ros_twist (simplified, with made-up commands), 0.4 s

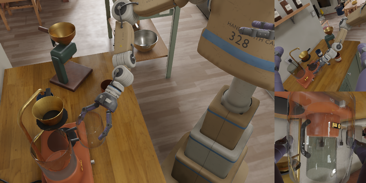R 543 -374 113, 89 4 -45, -4 100 0, 92, tips 0 -54 146, 0 55 147. L 279 -13 562, 8 -99 -15, -93 -2 -37, 126, tips 0 75 146, 0 -74 147. Camera 845 75 897, -53 -40 -75, -61 79 0

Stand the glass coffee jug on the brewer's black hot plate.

right_twist: {linear: {x: 0.036, y: -0.045, z: -0.004}, angular: {x: 0.00, y: 0.00, z: 0.00}}
right_gripper: {position: 0.077}
right_thumb: {thumb_x: 0.000, thumb_y: 0.000, thumb_z: 0.000}
right_index: {index_x: 0.000, index_y: 0.000, index_z: 0.000}
left_twist: {linear: {x: -0.001, y: 0.001, z: 0.000}, angular: {x: 0.00, y: 0.00, z: 0.00}}
left_gripper: {position: 0.126}
left_thumb: {thumb_x: 0.000, thumb_y: 0.000, thumb_z: 0.000}
left_index: {index_x: 0.000, index_y: 0.000, index_z: 0.000}
